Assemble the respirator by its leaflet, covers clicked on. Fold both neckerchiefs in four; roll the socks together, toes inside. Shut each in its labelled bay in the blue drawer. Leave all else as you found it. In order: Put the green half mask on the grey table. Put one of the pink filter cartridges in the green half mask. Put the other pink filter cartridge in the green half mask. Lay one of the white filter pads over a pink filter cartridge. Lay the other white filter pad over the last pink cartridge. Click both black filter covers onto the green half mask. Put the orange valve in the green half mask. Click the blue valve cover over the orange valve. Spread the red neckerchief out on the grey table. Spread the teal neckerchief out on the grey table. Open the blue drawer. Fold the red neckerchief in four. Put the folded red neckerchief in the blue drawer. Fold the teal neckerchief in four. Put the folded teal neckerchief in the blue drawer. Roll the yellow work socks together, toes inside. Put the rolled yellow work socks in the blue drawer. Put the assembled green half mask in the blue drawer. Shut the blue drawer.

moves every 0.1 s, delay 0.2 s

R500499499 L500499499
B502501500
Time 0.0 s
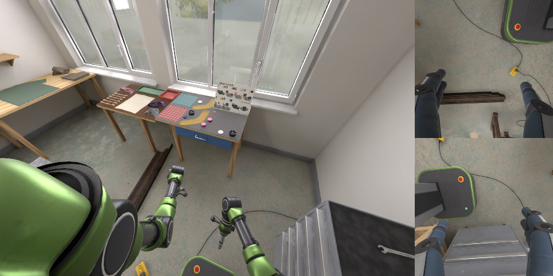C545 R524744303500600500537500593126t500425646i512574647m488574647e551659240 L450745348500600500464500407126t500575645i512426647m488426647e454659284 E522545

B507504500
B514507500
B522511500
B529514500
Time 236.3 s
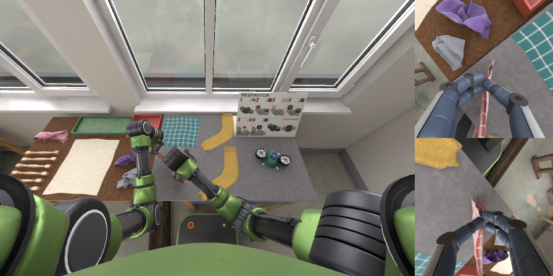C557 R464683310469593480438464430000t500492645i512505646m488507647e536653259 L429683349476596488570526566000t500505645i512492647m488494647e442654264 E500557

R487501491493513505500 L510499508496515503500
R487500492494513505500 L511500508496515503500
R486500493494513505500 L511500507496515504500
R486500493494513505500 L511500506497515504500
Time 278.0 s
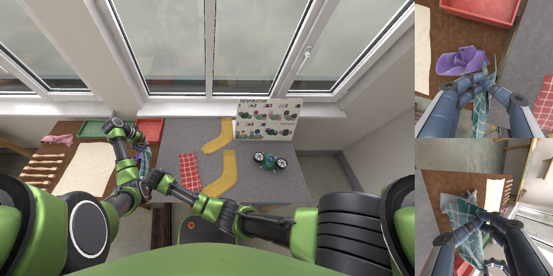C558 R405698307417554513444418486000t500489644i512500645m488498645e520650260 L397698358491600499598509515000t500505645i512493646m488495646e424649279 E500557

R504504499 L505505500
R508508500500499498500 L509509501
R511511500499498498500 L511511501
R514512501499497498500 L514513501500500501500
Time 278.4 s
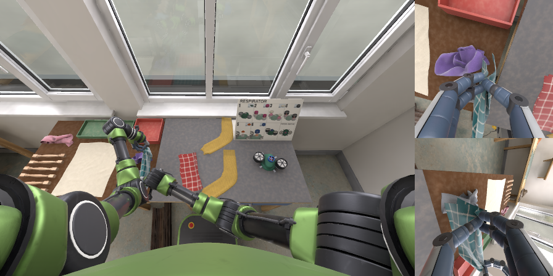C558 R406700307418555513443419486000t500489644i512500645m488498645e520650260 L398699358491600499598509515000t500505645i512493646m488495646e424649279 E500557

R515513501498497498500 L515514501500500502500
R516513502498497498500 L517514501500500503500
R516513502498497498500 L517513501500500503500
R516513502498497497500 L517513502500500503500
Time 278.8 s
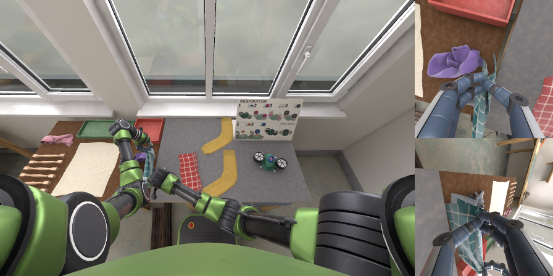C558 R411704308419558509442420485000t500489644i512500645m488498645e522651260 L403704359489599498598511515000t500505645i512493646m488495646e427649278 E500557

R517513502499497497500 L517512502500500503500
R517513502499497497500 L517513501500500504500
R517512501498497498500 L518512501499500505500
R518511502498496498500 L518511502499500505500
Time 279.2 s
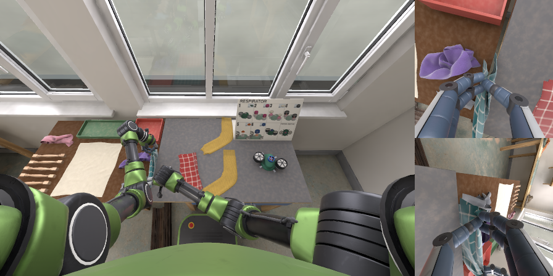C558 R416709309420560505440422485000t500489644i512500645m488498645e524652260 L408709360485599498598515515000t500505645i512493646m488495646e429650277 E500557

R518510502498497498500 L519510502499500506500
R518510502498497497500 L519510502500500506500
R519510502498497497500 L519510502500500507500
R519510502498497497500 L519510502500500507500
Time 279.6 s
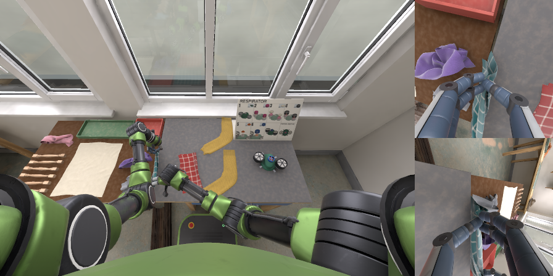C558 R423714310422563500438423484000t500489644i512500645m488498645e527652260 L415714361478597497596522514000t500505645i512493646m488495646e432651277 E500557

R519510502498497497500 L520510502499500508500
R519510502498497498500 L520510502499500508500
R519509502498497498500 L520509502499500509500
R520507502498497497500 L521508502499500509500
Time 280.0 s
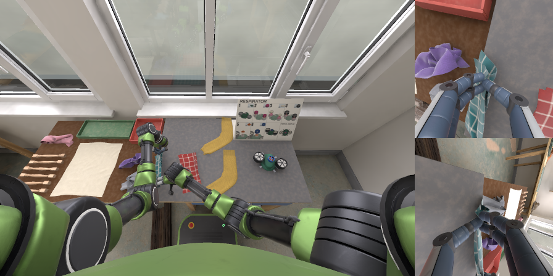C558 R428717310424565496436425484000t500489644i512500645m488498645e529653260 L420717362470595495594530514000t500505645i512493646m488495646e435651277 E500557

R520506502498497497500 L522506502499500510500
R520505502498497497500 L522505503499500510500
R521504503498497497500 L522504503499500511500
R521504503498497498500 L523504503499500511500
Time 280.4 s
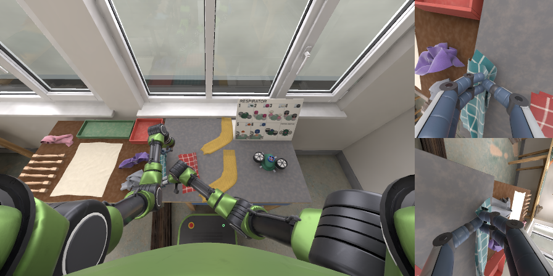C558 R435719311426567491435426483000t500489644i512500645m488498645e531653260 L427720363460591494590541514000t500505645i512493646m488495646e439651278 E500557

R521504502498497498500 L523504503498500511500
R521504502498497498500 L523504503498500512500
R520504502498497497500 L522504502498500513500
R519504502498497497500 L520504502499500512500
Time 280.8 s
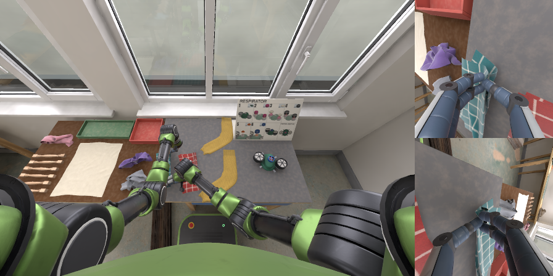C558 R441721312428569487433427483000t500489644i512500645m488498645e533654260 L434721364448585492584553513000t500505645i512493646m488495646e443650281 E500557

R517503501498498497500 L518504502499500511500
R514502501498498498500 L515503501499500509500
R511502501 L512502501499500507500
hold
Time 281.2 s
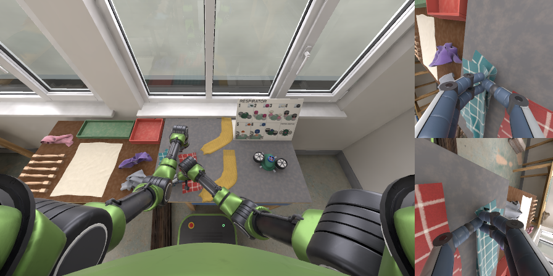C558 R447722313431571484432429482000t500489644i512500645m488498645e535654260 L439723365437577490576564512000t500505645i512493646m488495646e448647285 E500557

hold
hold
hold
hold
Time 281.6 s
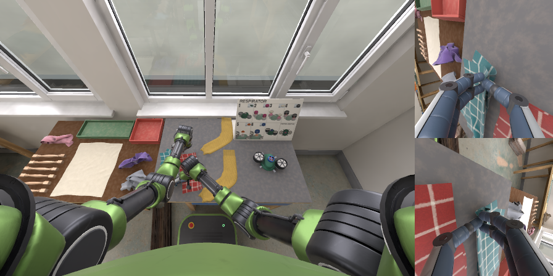C558 R449723313432571483431429482000t500489644i512500645m488498645e535654260 L441723365434574490574567511000t500505645i512493646m488495646e449647286 E500557

R495493499500500499500 L495491499501501497500
R489485499 L489483499502501492500
R482476498501500498500 L482474498502501487500
R478470497 L477468498503500483500
R477463499501500498500 L476462500503500481500
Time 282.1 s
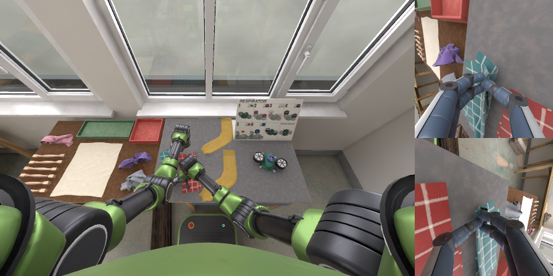C558 R446719313432572483431430482000t500489644i512500645m488498645e533654261 L438719364440579491579561512000t500505645i512493646m488495646e446649283 E500557

R479459502500500498500 L477459502503500480500
R483460503500499498500 L481459504503500481500
R486464504500499498500 L484462504502500483500
R489471503 L488469503501500486500
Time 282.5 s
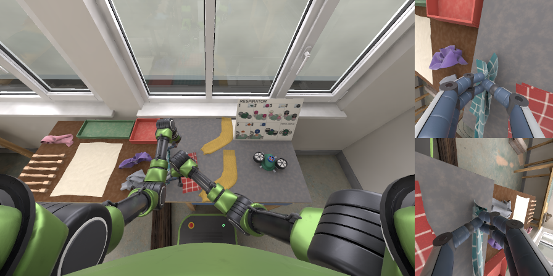C558 R439706314434573483429432482000t500489644i512500645m488498645e529652264 L431706365460591495590541514000t500505645i512493646m488495646e440650279 E500557

R492476503501500499500 L490476503501500489500
R500485507502497497500 L493484506502497492500
R507490513505494495500 L494490511504493494500
R514494521508491493500 L494494517505489494500
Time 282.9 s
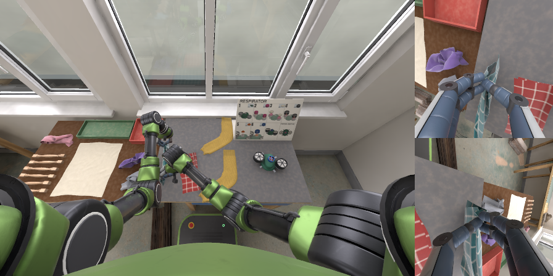C558 R436698316436575483428434480000t500489644i512500645m488498645e525650266 L428698367474596497595527515000t500505645i512493646m488495646e437649281 E500557

R518496527510489492500 L493496521506486494500
R521496532512487491500 L492497523507484494500
R522496535513485490500 L492496524508483494500
R523496536514485489500 L492497524509483493500
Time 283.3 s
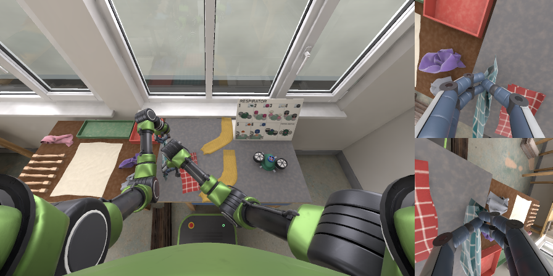C558 R441696325445582484426443465000t500489644i512500645m488498645e523649270 L425696374481598499593519530000t500504644i512493646m488495646e434648284 E500557

R522496537514485489500 L492496523509483493500
R522496539515485489500 L492497522509483493500
R522497540514485489500 L493497522509483493500
R521497541514485489500 L494498521509483493500
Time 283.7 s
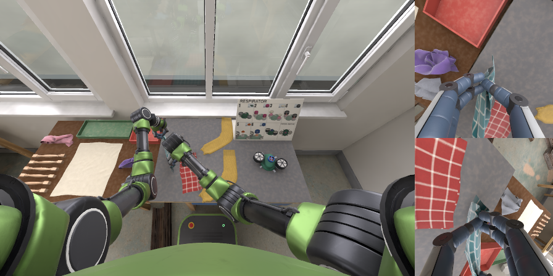C558 R449696337458590489428460443000t500489644i512500645m488498645e521647273 L422696382488599506586507550000t500504644i512493646m488495646e432647286 E500557

R521498541514485489500 L495498520509483493500
R520498541515485489500 L495498519509482493500
R519498542515485489500 L496498518509482493500
R518499542515485490500 L496499517508482493500
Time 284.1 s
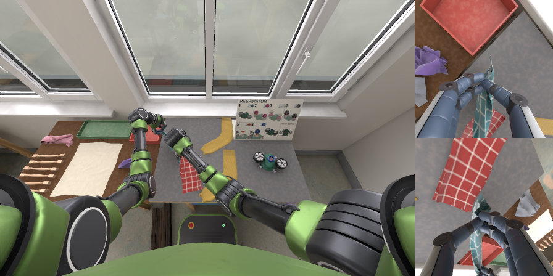C558 R456695352471596498436479426000t500489643i512500645m488498645e520645277 L420695390495599514575495566000t500504644i512493646m488495646e431646286 E500557

R518499543514485490500 L497499517508483493500
R517499544514485490500 L498500517509483493500
R517500544515485489500 L499500516509483493500
R515500544515485489500 L500501515509482493500
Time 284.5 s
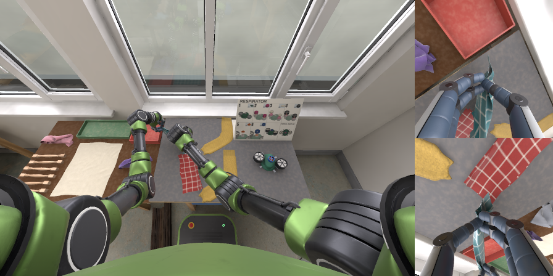C558 R462695367483598509449499414000t500489643i512500645m488498645e519643281 L419695396500597522558482579000t500504644i512493646m488495646e431647286 E500557

R514500545515485490500 L501500515509482493500
R514501546515485490500 L502500514509482493500
R513501546515484490500t500516492 L502501514509483493500
R512502546514484490500 L503501514509483493500
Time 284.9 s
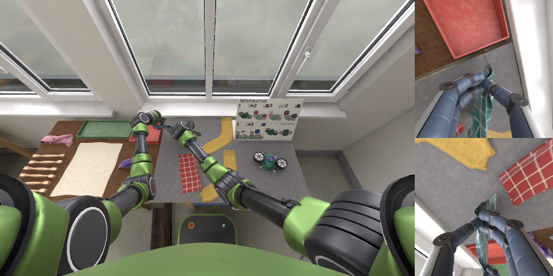C558 R467696383493597523466520408000t500490643i512500645m488498645e519641286 L419696402502595532538470587000t500504644i512492646m488495646e432647284 E500557

R511502545514485490500 L504502513508483493500
R510502542513486491500 L505502512508484493500
R508502538512487492500 L506502511507486494500
R506502530510490494500 L505501509506488495500
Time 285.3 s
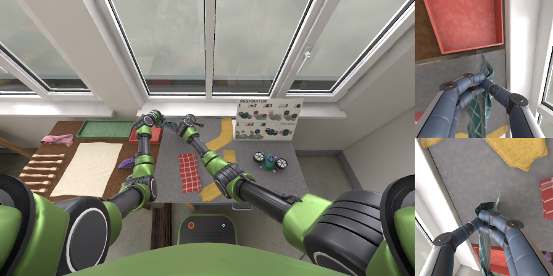C558 R471696399499593538487537408000t500490643i512500645m488498645e518637292 L420697407503591541518459589000t500504644i512492646m488495646e433648283 E500557

R505501523508492495500 L505500506505491497500
R503500512
R502499505
R501499500501499500500 L501498500501499500500
